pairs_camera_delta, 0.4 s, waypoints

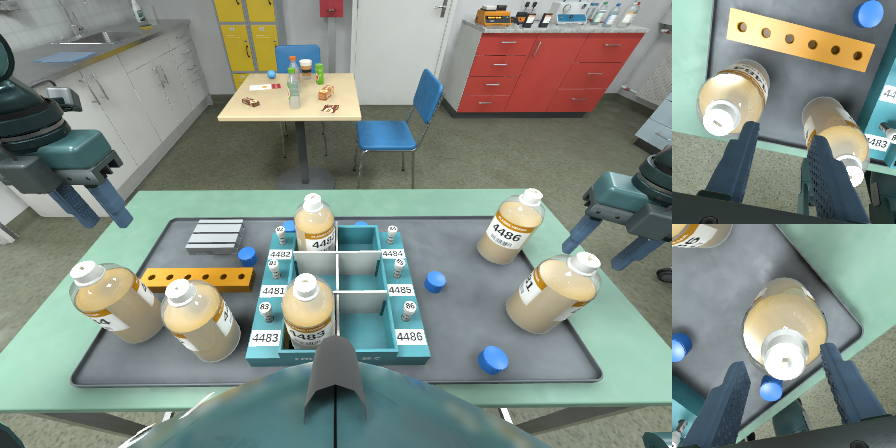R 402 45 406, 0 71 70, 87 35 -35, 54. L -327 -9 371, 0 71 71, 100 -1 1, 38. Base. Head 0 45. Camera 531, 0 -71 -71

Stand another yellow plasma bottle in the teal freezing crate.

R: position x=+0 y=+13 z=+13 rotation rx=+0.1 ry=+0.0 rz=+0.0 | base forward=+0 left=+0 turn_left=+0.0
